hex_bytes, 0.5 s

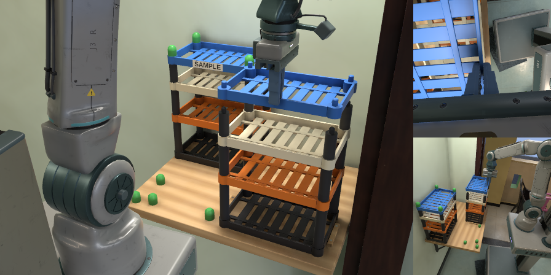R 126 351 810, 0 100 -1, -46 -1 -89, 4. Base. Camera 1473, -1 47 88, 100 3 0

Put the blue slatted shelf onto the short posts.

80581085D82B7FC7FFFFF800800800
